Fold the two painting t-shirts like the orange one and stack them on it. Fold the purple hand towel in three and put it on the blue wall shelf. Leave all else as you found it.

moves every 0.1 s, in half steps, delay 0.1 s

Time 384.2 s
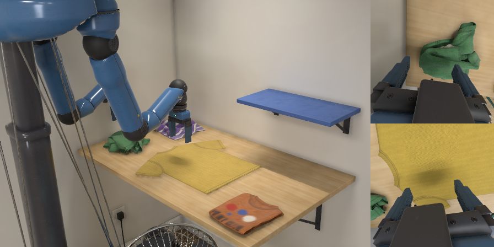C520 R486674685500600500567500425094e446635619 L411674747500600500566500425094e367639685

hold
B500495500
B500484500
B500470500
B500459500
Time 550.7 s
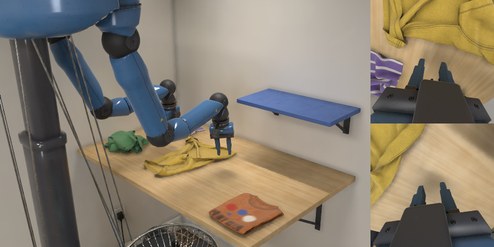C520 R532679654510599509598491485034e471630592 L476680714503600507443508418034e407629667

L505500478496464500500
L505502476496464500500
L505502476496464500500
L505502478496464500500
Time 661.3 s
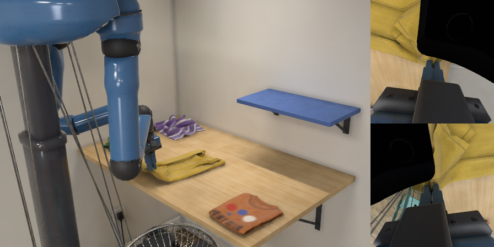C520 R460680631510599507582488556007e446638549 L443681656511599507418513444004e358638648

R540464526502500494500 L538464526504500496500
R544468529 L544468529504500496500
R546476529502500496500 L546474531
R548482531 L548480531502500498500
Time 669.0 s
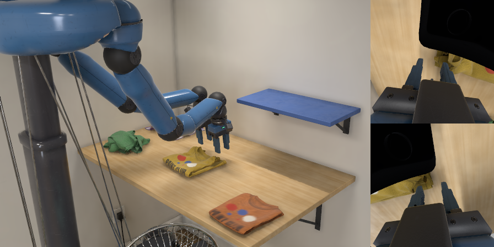C520 R532686677509599506582489556040e479632609 L515686702510599507418512444041e434625670

hold
hold
hold
R494502498500500502505 L494502496498498502504
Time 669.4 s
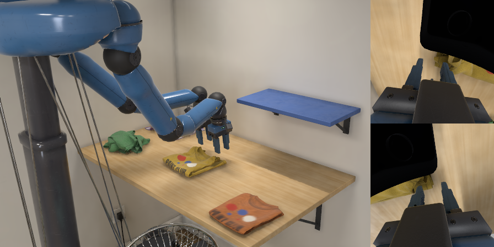C520 R532686677509599506582489556040e479632609 L515685702510599507418512444041e434624670

R486502493498500504511 L487504491496498506511
R481502489496500508500 L479504487494500508500
R477502487493500510519 L475502484493500510518
R473502484493498510500 L471504484493498510500
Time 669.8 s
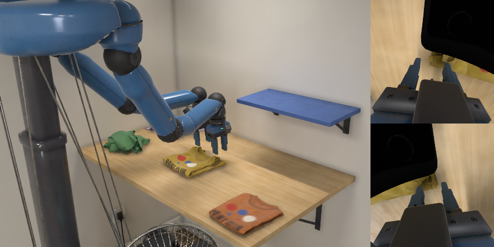C520 R528687675504600503583495556054e478633609 L511686700505600503418506443059e433625670

R471502484493498510512 L471504482493498512507
R473504484493500510500 L473504482493498512500
R475504486493500510504 L475504484493498510504
R479502489496498508500 L477504487494498508500
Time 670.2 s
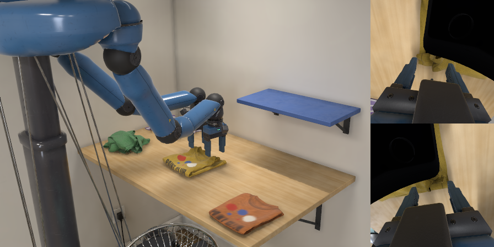C520 R523687672498600499582502557070e477633608 L506687696498600498418497442070e432626670

R485502491496498506500 L483502489496500506500
L490500495498500504500
R498498500
hold
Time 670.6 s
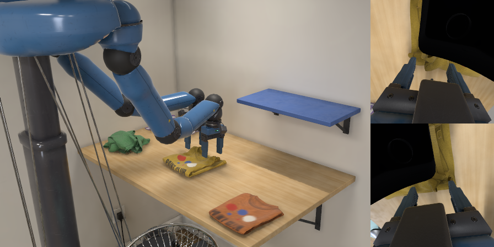C520 R520688670495600496582506558070e477634608 L502688695494600495419493442070e431627669

hold
R500508498 L500508498
R498518498 L500516498
R498526500 L500524500
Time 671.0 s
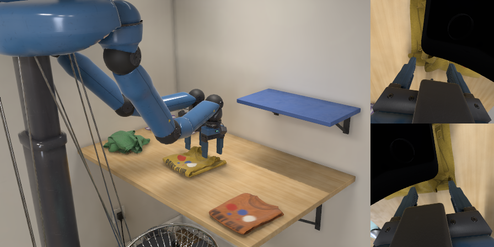C520 R520690670495600496582507557070e476634607 L502690695494600495419493442070e431627669

R500528502 L500530500
R502530500 L500532500
R500528500 L500530500
R500524500 L500526500
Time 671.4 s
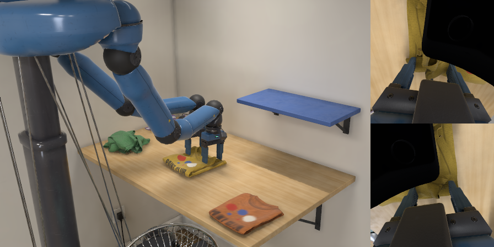C520 R520696670495600496582507557070e477634608 L503696695494600495419493442070e432626670

R500520500500500500490 L498520500500500500490
R498512498500500500490 L498512498500500500490
R496506498500500502490 L496506498500500502490
L496508498498500504500
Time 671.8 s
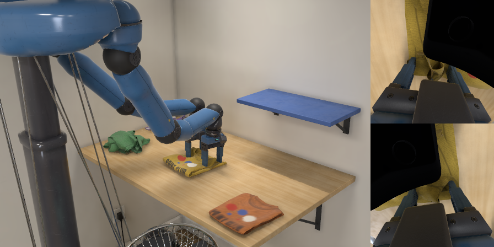C520 R520698670495600497582506558066e477634608 L502698695494600496419493442061e432626670

R498506498498500504490 L496506498498500504490
R496504496496500504490 L496506498498500502490
R496504496498500504490 L496506498498500502490
R496506496498500504490 L494506498498500504500
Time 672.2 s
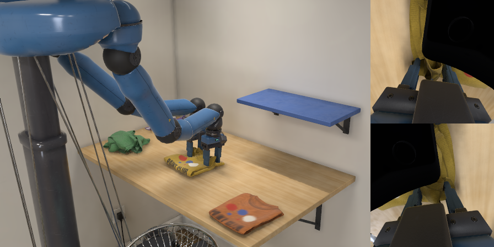C520 R520698670493600495581508558047e477633608 L502699694493600494419491442042e433625670

R496506496498500504490 L494506498498500504490
R496506498498500504492 L494506498498500504490
R496506498498500502490 L496506498498500504493
R496506496498500502500 L496506498
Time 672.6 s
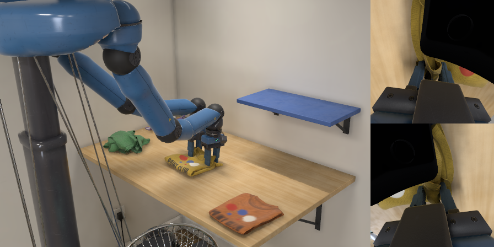C520 R519698669491599494581510557028e477633608 L501698694491599493419488442027e434625670

R496506496498500504490 L496506498498500502491
R496506496498500504490 L496506496498500502500
R496506498498500502492 L496506498498500504492
R498506498498500502500 L496508498
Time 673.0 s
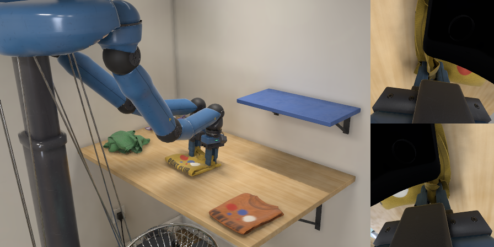C520 R518698669490599493581512557015e478633609 L501698693489599492420487442014e434624671

L496508498498500502493
R498506498
R498506498498500500492
hold
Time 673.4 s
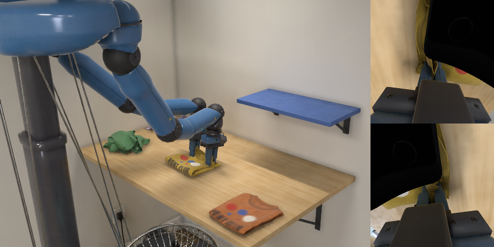C520 R518698669489599493581513557012e478633609 L501698693489599491420486442010e434624671

hold
R500506498500500502494
R500506498500500502494
hold
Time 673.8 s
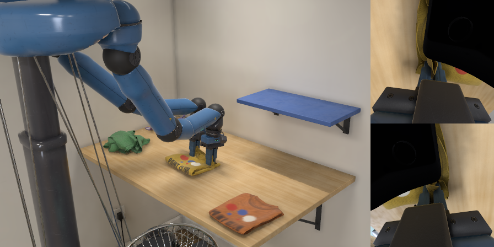C520 R518698669489599493581513557012e478632609 L501698693489599491420486442010e434624671

hold
R498496498500500496500 L498498500502500498500
R496484496502500492500 L496486498504500494500
R494472494507500490500 L494474496507500490495
R494464494507500490500 L492464496509500489500
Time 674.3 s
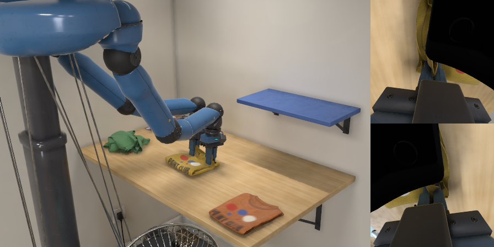C520 R518696668492600495581509557011e475635606 L500696693492599493419489442010e430628669

R492460494507500488500 L490458493509500489500
R490458493509500487500 L490456493509500489500
R487456491509500489500 L488454493509500491500
R483452489507500490500 L485452489507500490500
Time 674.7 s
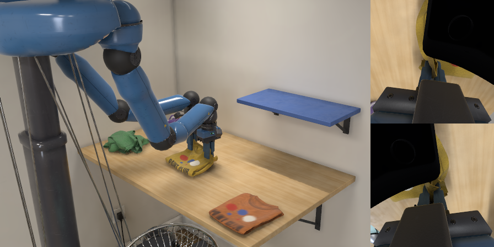C520 R516687667501600501582498558011e470639600 L498687692501600500419501442009e422634665

R479450487507500490500 L481448487507500488500
R479448485507500488500 L477446485509500489500
R479446485509500489500 L477446485509500489500
R481444485509500489500 L479444483509498489500
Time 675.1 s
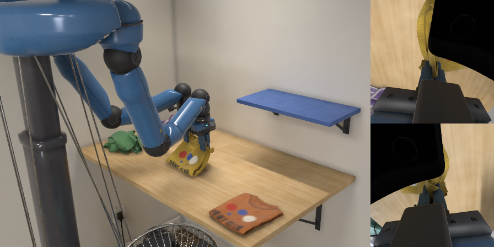C520 R512676664509599507581488557011e465642595 L494675689509599506419511442009e414639661

R491438481509496487500 L487440479511496489500
R501436476511492487500 L496436472511492489500
R512438469511490487500 L504438464511490489500
R520442463511490485500 L513442459511490487500
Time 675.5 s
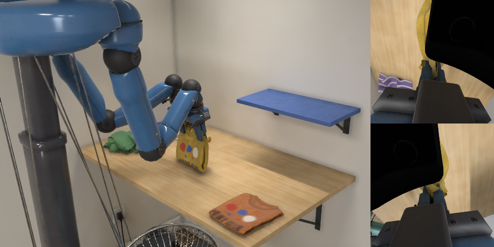C520 R510662659518597515577476559011e462644590 L492662683518597515424523440009e412640657

R526456464509488487500 L517456457509488487500
R532472464505484488500 L521470455507484488500
R542480464503480490500 L527480452503482490500
R548486463500478492500 L531484446500480492500
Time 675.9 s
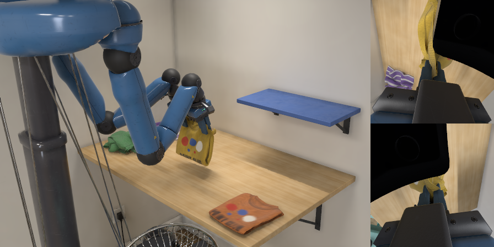C520 R516654652525594523569466564011e462645587 L495653675524594522432533435008e413640654

R550490463500478492500 L535488444500478492500
R550492463501480490500 L536492442500478492500
R548494465498480492500 L533496446498480492500
R542496466498480492500 L529496450498480492500
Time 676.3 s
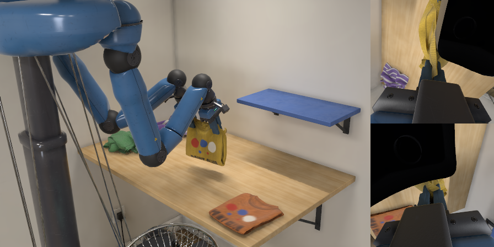C520 R528651643527592528554462575011e466645584 L504651661526593527447538424008e420637647

R538498470498480494500 L527498452498480494500
R536500472496482494500 L527498454496482496500
R534500474496484494500 L525500457496484496500
R529500478496484494500 L522500461496484494500
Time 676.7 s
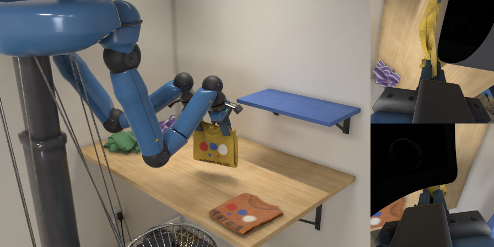C520 R536651637527592530541461583011e468644582 L510650651526592529459538417008e425634642

R527498480498486494500 L520498465498484494500
R525498481498486496500 L518498467498486496500
R519500483498488496500 L516498471498490498500
R515500487498492498500 L511500477498492498500
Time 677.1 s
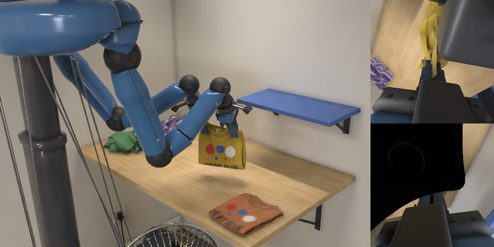C520 R542651632526591531530461587011e471644581 L514650643526591531470538412008e429631638

R508500492498494498500 L507500488498494498500
hold
hold
R498498502500500500500
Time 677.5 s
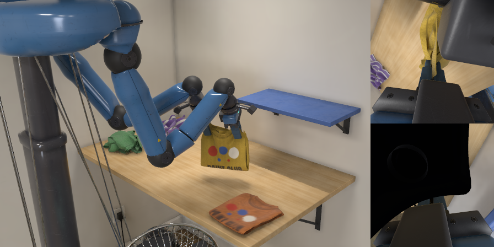C520 R544651631526591532527462588011e472644581 L516650641525592531473538411008e430630638

hold
hold
hold
B500500499
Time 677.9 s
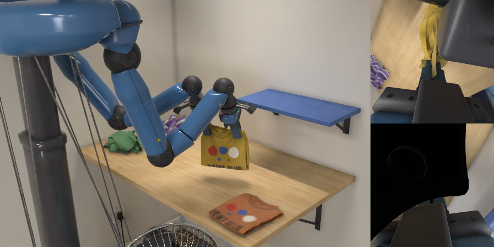C520 R544651631526591532527462588011e472644581 L516650641525592531473538411008e430630638

B500500493
B500500480
B500500466
B500500454
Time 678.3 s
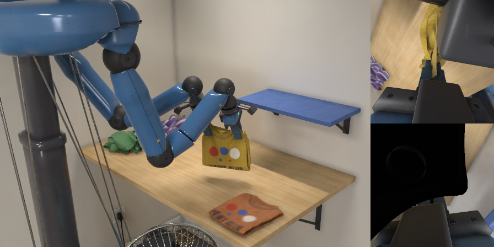C520 R545651625528591530531462587011e471644577 L517650636527592530469537412008e432630636

B500500444
B500500435
B500500430
B500500427
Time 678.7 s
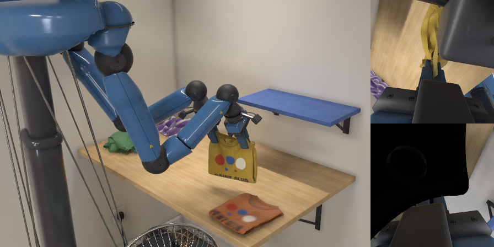C520 R548651598533591525546462580011e466644563 L523651614532592525454538419008e439630629

B500500428
B500500431
B500500438
B500500447
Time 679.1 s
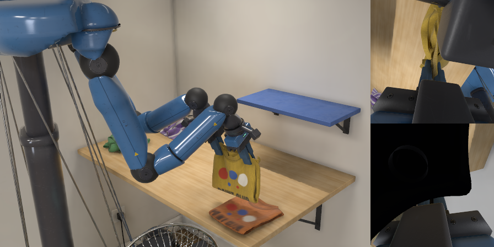C520 R546651569537591518560462570011e460644552 L524651590536592518440538429008e444630621

B500500458
B500500470
R500500500500502500500 B500500485
hold
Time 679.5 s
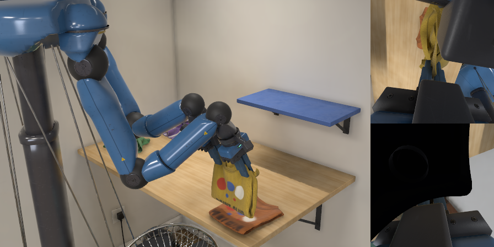C520 R541651549539591514569461561011e453644545 L522650573538592514431538438008e447630615

hold
hold
hold
hold
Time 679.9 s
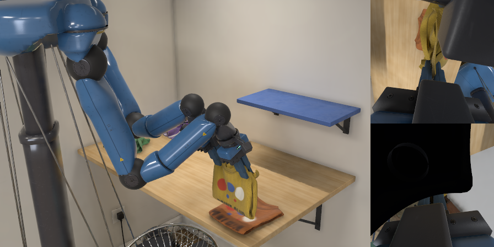C520 R541651548539591513570462561011e453644544 L522650572538592513431538438008e447630615

hold
hold
hold
hold
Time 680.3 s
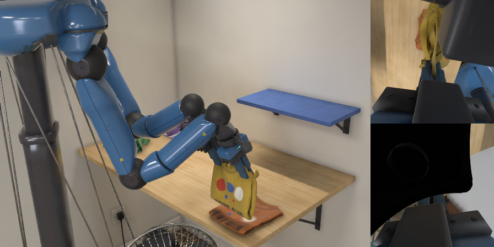C520 R541651548539591513570461561011e453644544 L522650572538592513431538438008e447630615

hold
hold
hold
hold
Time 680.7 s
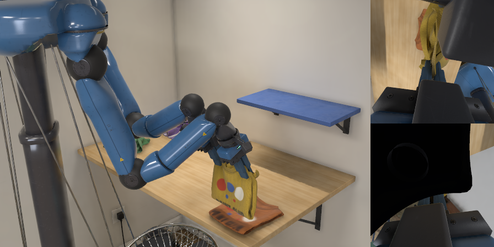C520 R541651548539591513570461561011e453644544 L522650572538592513431538438008e447630615

R492506500498500502500 L492506500
R486514499498498504500 L484512497498500502500
R486518499496498504500 L480516497496500504500
R490522499496498506500 L484520497496500504500
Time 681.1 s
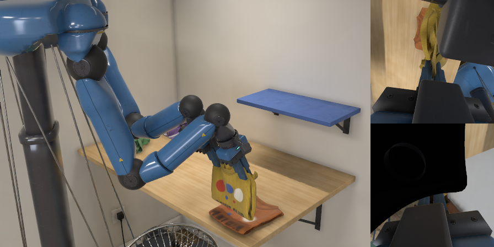C520 R539653548537592512569463562011e451644544 L520652572537592512431536438008e445631616

R498528502496500506500 L494526500498500504500
R508530506498500506500 L504530504498500506500
R513530509498500506500 L511532509498500506500
R519528511 L515530511498500506500
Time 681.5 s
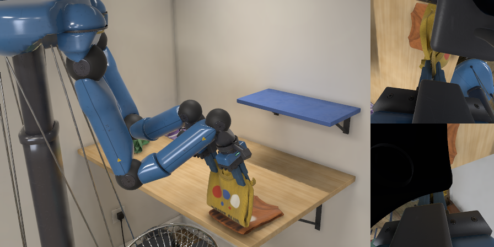C520 R539658549534594510570468563011e450644545 L519657572534593511430533437008e445632617

R523524517500502504500 L521526517498500504500
R527522522500502504500 L527524520498500504500
R529522522 L531524522
R531524522498500502500 L533524522498500504500
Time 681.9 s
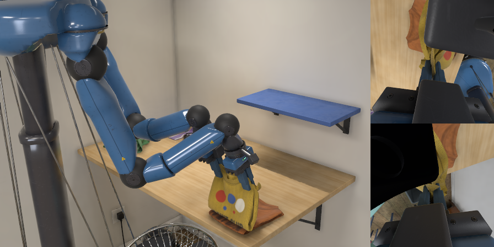C520 R545665553531595509572471563011e455643546 L524665576531595509429529436008e448632619

R529526520498500506500 L529526522498500506500
R527528518498500506500 L527528520498502506500
R525530518500500506500 L525532520498502506500
R523532517500500506500 L523532517498500506500
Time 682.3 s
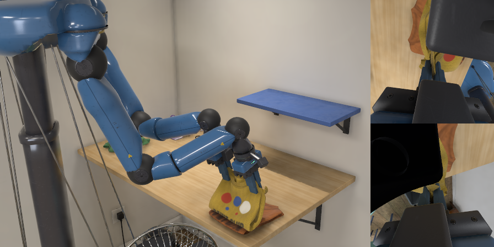C520 R551671557527596508572474564011e461641548 L531671580527596508427525436008e452631621

R521532515498500506500 L523532515498500506500
R521532513498502506500 L521532515498500506500
R517532513496502508500 L519534513498500506500
R515530513496500508500 L517532513496500508500
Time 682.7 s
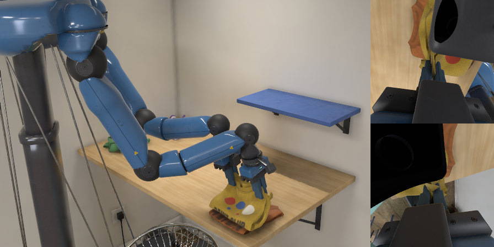C520 R556679561522597507574479564011e466639550 L536678584522597506426521436008e456628622

R515530511496500506500 L515530513496500508500
R513528509498500506500 L511528509496502506500
R510526507498500506500 L510524507496502506500
R508522506496502506500 L508524506498500506500
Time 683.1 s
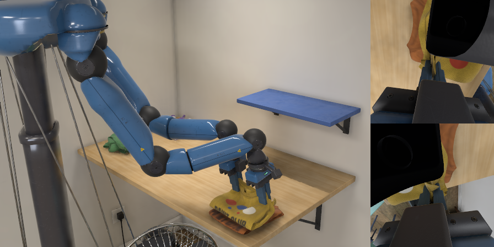C520 R559685563517598504575484565011e471636551 L539685586517598503425515435008e460626623

R506520504 L506522504498500504500
R504516502498500504500 L504516502498500504500
R502508502 L502508502
hold
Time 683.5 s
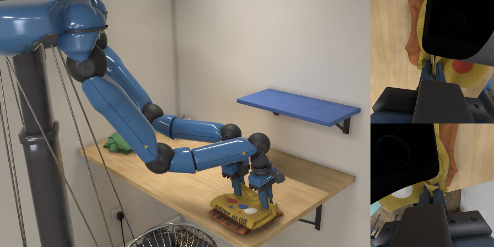C520 R561690564514599502575488565011e473634552 L541689587514599502425512435008e462624623

R498500500 L498502500
hold
hold
hold
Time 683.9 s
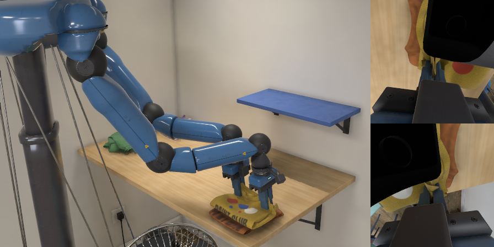C520 R560690564514599502575488565011e473635552 L541690587514599502425512435008e462624623

R500504500496500502500 L500504500496500502500
R498508500492500504500 L498508500492500504500
R498510502488502505500 L498512502488502505500
R498512502488502505500 L498512502488502505500
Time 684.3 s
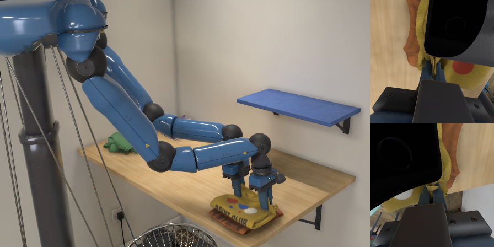C520 R560691564512599497576493565011e474634553 L540691587512599497424507435008e462625625

R498514500488500503500 L498512502490500505500
R498514500490500503510 L496514502490500503509
R502512500492500502506 L500512504492500502500
R504512502494500500513 L502512506496500502516
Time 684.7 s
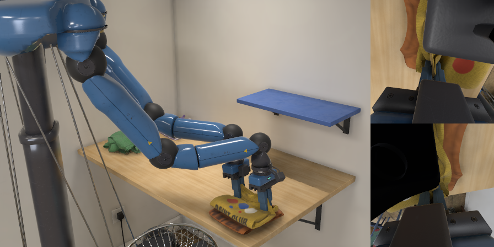C520 R560692565510599490576499565011e476632555 L540692588511599489424501435016e462626627

R506510504 L506510506498500502500
R508510504498502502514 L506508504500500502507
R508506502 L506506506
R508506504500500500517 L506506506500500500507
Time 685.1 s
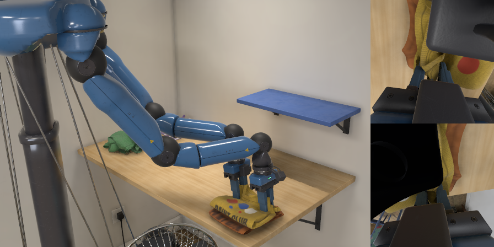C520 R561693566509599488576501565021e478631556 L541693589510599488424500435031e463625628

R510506507 L508506506
R510506507500500498523 L506506504500500500507
R508506504 L508506506
R506506502500500500507 L506506506502500500507
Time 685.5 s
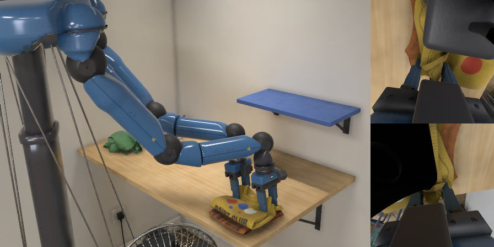C520 R563693567510599488576501565044e479630557 L543693590510599487424499435045e464625628

R506506502 L506506506
R506506502500500500508 L506506504502500500507
R508504504 L508506506
R506506504500500500507 L506506506502500500507
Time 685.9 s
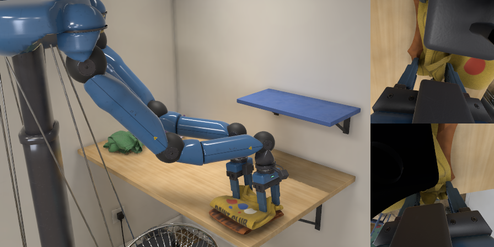C520 R564693568510599487576501565059e480629558 L544693591510599487424499435058e465624628

R508504504502500498500 L508506506
R506504504502500498507 L506506506500500498507
R508506504 L508506506
R506506504 L506506504
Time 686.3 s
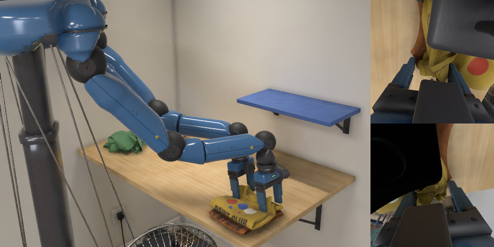C520 R565693569510599488576500565073e482628558 L545693592510599487424499435072e466623629

hold
L504506504
hold
hold
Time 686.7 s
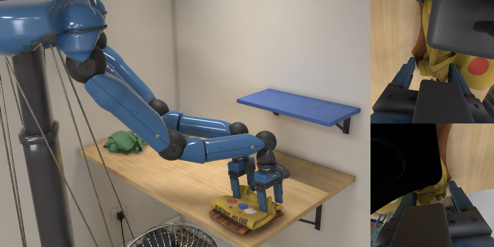C520 R565693569510599488576501565073e482627559 L546693592510599487424499435072e466623629

R502498500 L502498502504500498500
R502490500502500498497 L502492502504500498497
R502486500502500496500 L502488502
R504484502502500496490 L502484502504500496491
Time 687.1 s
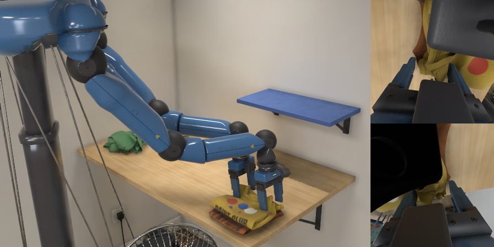C520 R566691569511599488576499565072e481628558 L546691593510599488424500435069e466623629

R508486506504500494500 L508484506504500494500
R515488513504498492487 L515488511504500492494
R521494517504498492500 L521492517505500490500
R523498521504500492496 L525496520505500490496
